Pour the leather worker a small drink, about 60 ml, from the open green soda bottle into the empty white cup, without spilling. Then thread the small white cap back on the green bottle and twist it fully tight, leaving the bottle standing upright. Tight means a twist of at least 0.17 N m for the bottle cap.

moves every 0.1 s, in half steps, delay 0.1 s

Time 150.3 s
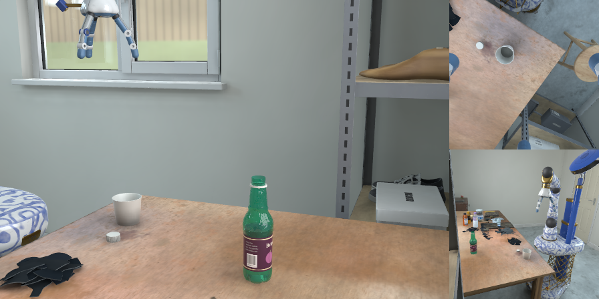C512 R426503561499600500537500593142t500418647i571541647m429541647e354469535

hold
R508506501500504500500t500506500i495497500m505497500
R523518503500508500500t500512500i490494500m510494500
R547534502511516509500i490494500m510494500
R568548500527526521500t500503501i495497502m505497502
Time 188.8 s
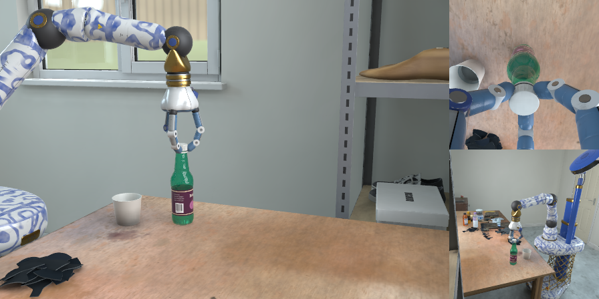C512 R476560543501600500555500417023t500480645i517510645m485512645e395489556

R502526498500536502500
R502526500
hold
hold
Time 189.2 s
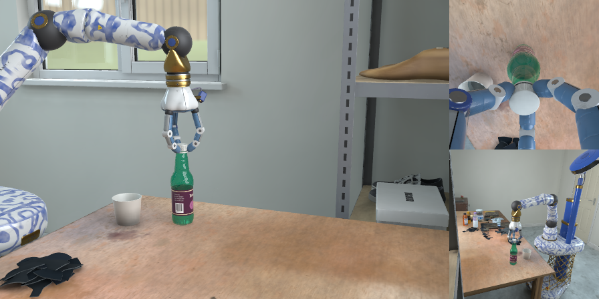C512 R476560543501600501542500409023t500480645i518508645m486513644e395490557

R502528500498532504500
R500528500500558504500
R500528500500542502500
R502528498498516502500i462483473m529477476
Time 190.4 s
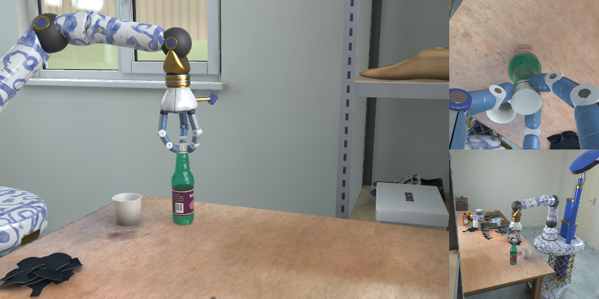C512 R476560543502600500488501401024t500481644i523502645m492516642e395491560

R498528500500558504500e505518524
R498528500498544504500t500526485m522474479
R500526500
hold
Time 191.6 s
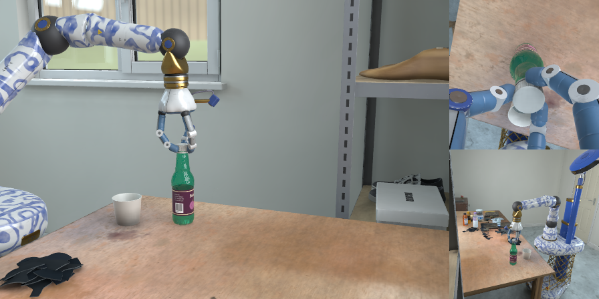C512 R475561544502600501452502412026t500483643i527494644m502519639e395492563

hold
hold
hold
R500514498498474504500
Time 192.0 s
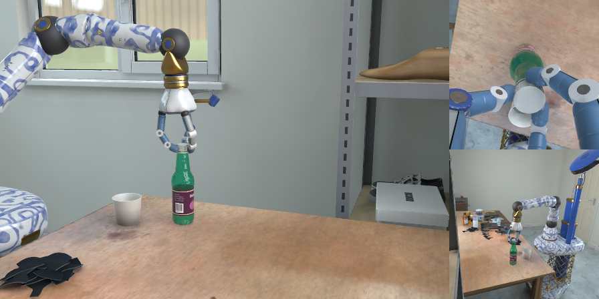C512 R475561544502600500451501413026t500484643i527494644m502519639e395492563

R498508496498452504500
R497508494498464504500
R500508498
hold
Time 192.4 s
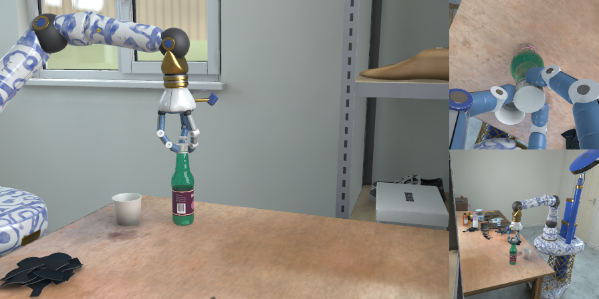C512 R475560543501600500473501404026t500483643i527495644m502519639e394491561

hold
R502506500t500518491i463493481m514479486
R504504500t500506497i487497496m505493496
Rt500499500i500500501m499500500
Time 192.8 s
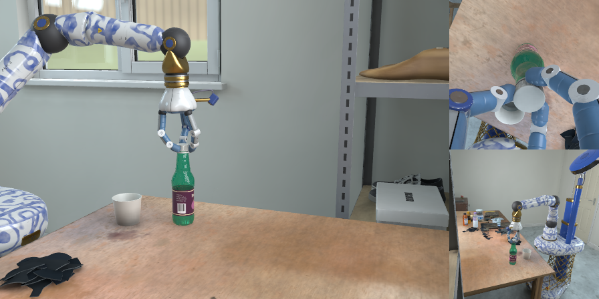C512 R475560544501600500473501404028t500483643i528494644m502519639e395492561

R502504498t500499500i500501500m498501500
R502502500t500498500i500501500
R504500500500498502500t500498500i500501499m497501500
R504498500500492502500t500493501i502505500m491502502
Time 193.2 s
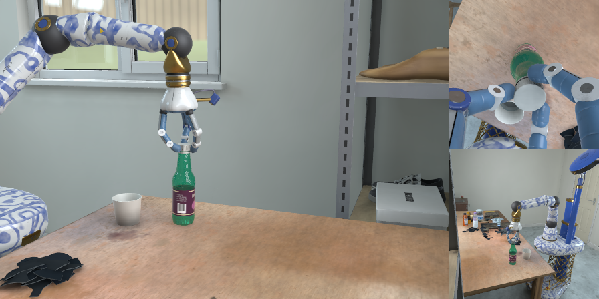C512 R475560544500600500474500403032t500480643i531495645m500521640e396492561

R502498500500482500500t500485502i503513501m479502505
R500494500500462500500t500485503i503514502m479502506
R500492500500442500500t500491502i499514501m481497504
R500492500500432500500t500498501i497509501m488496502
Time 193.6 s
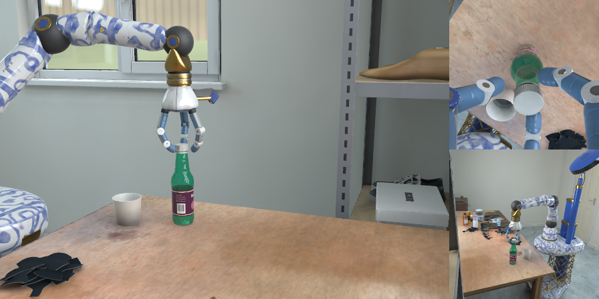C512 R476559543500600500501500400050t500466646i533509646m480522645e396491559

R500492500500430500500i496507500m492495501
R500494500500446500500
R500496500500466500500i499502500
R500496500500482498500e498500504
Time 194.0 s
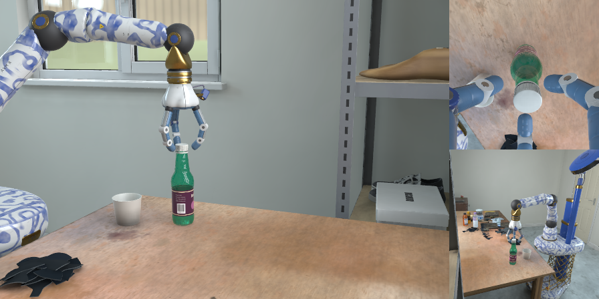C512 R476558543500600500541500409050t500466646i529516646m472517646e395490556

hold
R500500500500500500500
hold
Rt500502500i498500500m501499500
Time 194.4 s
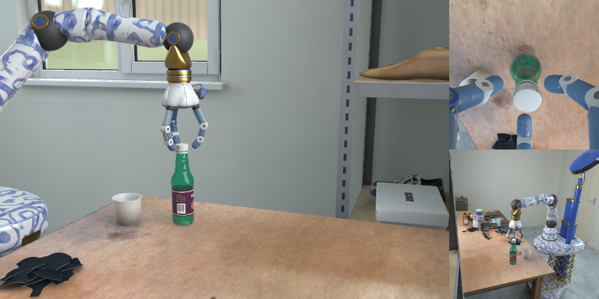C512 R476557543500600500543500410050t500466646i529516646m472517646e395490557

R500500500t500504500i496498500m503498500
R502500498
Rt500504500i496498500m503498500
Rt500504500i496498500m503498500
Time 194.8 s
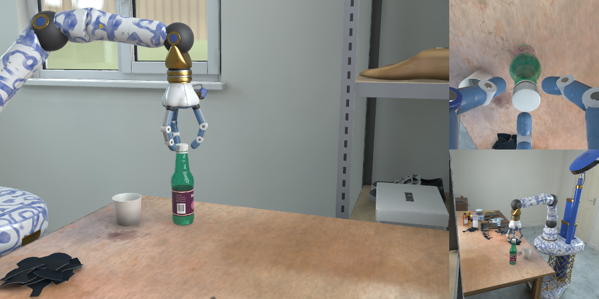C512 R476557543500600500543500410043t500470646i525514646m475515646e395490557

Rt500504500i496498500m503498500
R500502498t500504500i496498500m503498500
Rt500504500i496498500m503498500
Rt500504500i496498500m503498500
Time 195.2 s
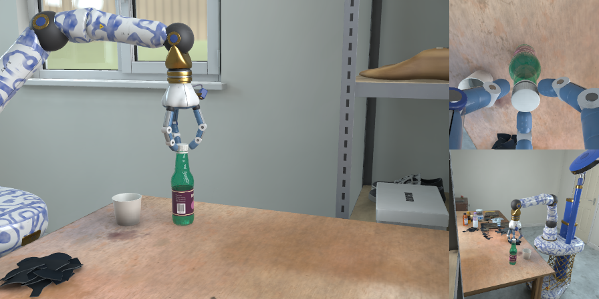C512 R476558543500600500543500410034t500475646i521512646m478513646e396490557

R500500500t500504500i496498500m503498500
R500502500t500504500i496498500m503498500
Rt500504500i501500500m499500500
R500502500t500499500i499499500m501500500
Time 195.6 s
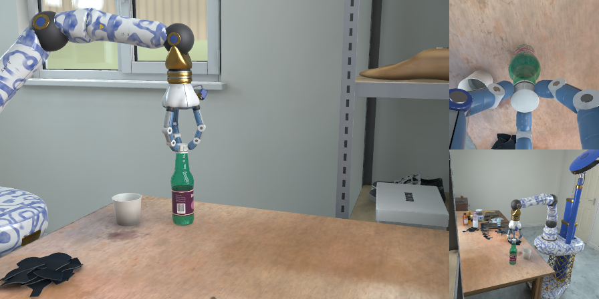C512 R476558543500600500543500410028t500479646i519511647m479512646e396490557

R500504500t500510495i485491492m515492493
Rt500520489i471483482m528484483
Rt500528483i464480472m535480473
hold
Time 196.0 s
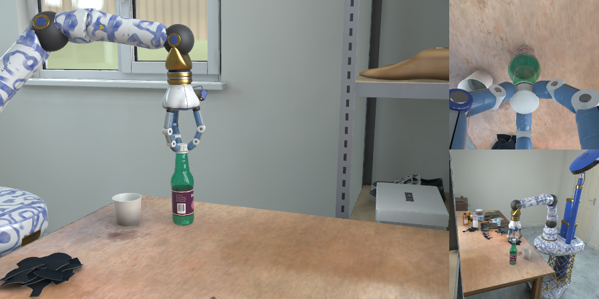C512 R476558543500600500543500410024t500481645i517508646m481511646e396490557

Ri466483474m534481474
hold
R500500500t500526485
R500508500
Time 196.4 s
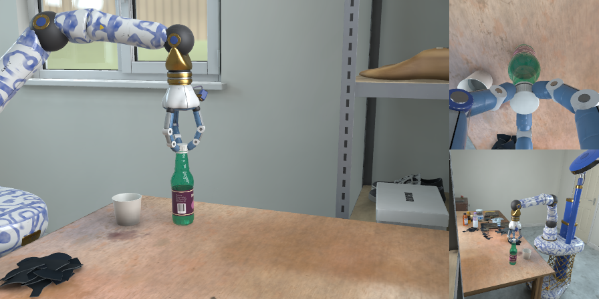C512 R476558543500600500543500410023t500482645i517509645m481511645e396490557

R498514500
R498520500500504500500
R500524500500510502500
R500524498500522502500
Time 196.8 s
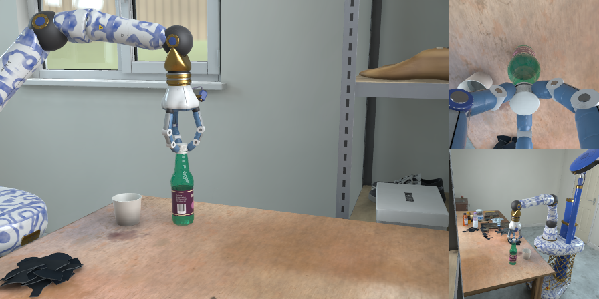C512 R476559543501600500538500408023t500482645i518508645m483512644e396490557

R500524498500534502500
R500524500500538502500
R502524500500534502500i464484474m530479477
R502522500500528504500
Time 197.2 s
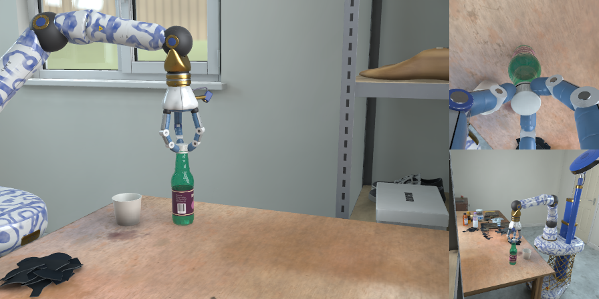C512 R476559543501600501516500401023t500482644i520504645m487515643e396491558

R502522498498522504500
R502522498498514502500
R502522500500508502500
hold
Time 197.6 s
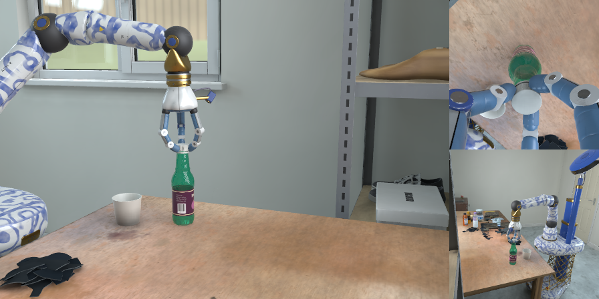C512 R476559543501600501505501400023t500482644i522502645m489516643e396491559

hold
hold
R498522500498504502500t500523487i464490478m523477482
R496522500498508502500t500521489i466491480m521479484
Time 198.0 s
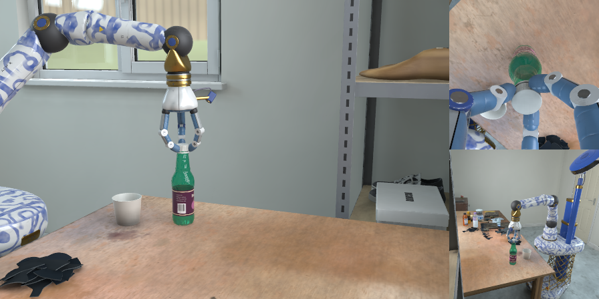C512 R476559543502600501503500400024t500482644i522502645m489516643e395491559

R498522500498512504500t500520490i467492482m519480486
R502522500498514504500t500519491i468493483m518480487
R502522500500514502500t500518491i468493484m516480488
R500522498500512502500t500517492i469494485
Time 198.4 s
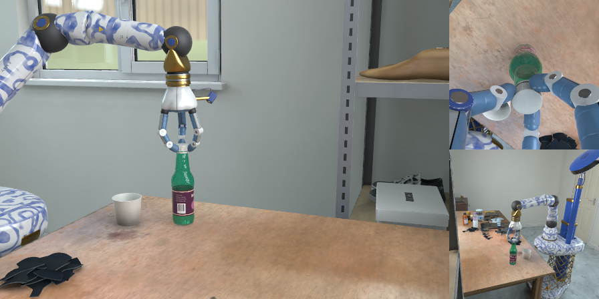C512 R476559543502600501495501400024t500482644i523501645m490517643e395491559

R500522498498508504500m515481489
R500522498498506504500i470494485
hold
Rt500516492i470495486m514481490
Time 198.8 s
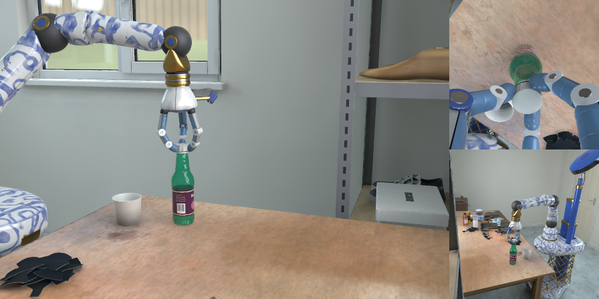C512 R475559543502600500491501400024t500482644i523501644m490516642e395491560

hold
hold
R500524498498504504500
R500526498498506504500
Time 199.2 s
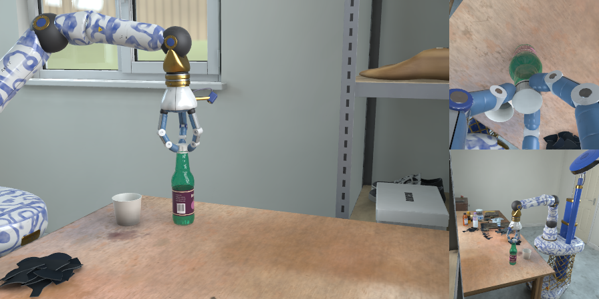C512 R475560543501600500490500400024t500482644i524501644m490516643e395491560

R500526500500514504500
R502526500500520504500
R502526498498524504500
R500526498498522502500
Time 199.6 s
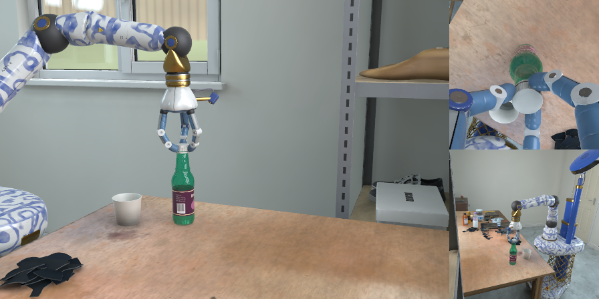C512 R476560543501600500478501402024t500482644i524500644m491517642e396492560

R500526498500518502500
R500526500500516504500
R500526498498512504500
hold
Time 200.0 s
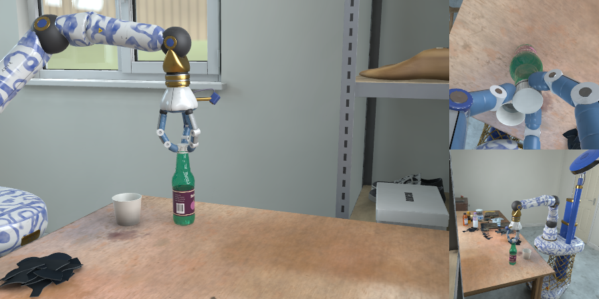C512 R476560543502600500468501405025t500482644i524500644m492517642e395492561

R500526498500504504500
hold
hold
R498528500498504504500
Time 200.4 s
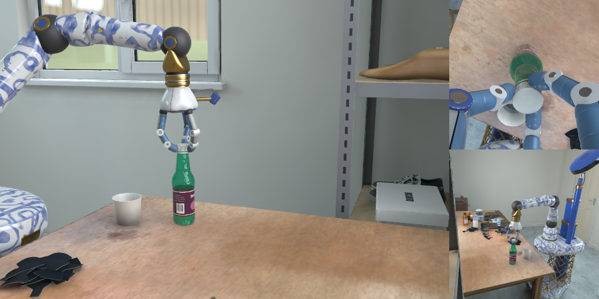C512 R476560543502600501467501405025t500482644i525500644m492517642e395492561

R498530500498506504500
R498530500501512506500
R500530500501518506500
R500530500500520504500
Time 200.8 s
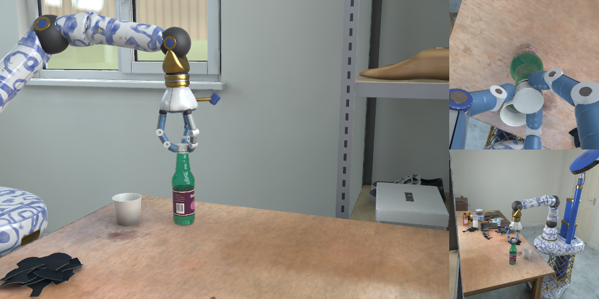C512 R476560543502600500460501408025t500483643i525499644m494518641e395492562

R500528500498520504500
R500528498499516506500
R500528500501512506500
R500528500500510504500
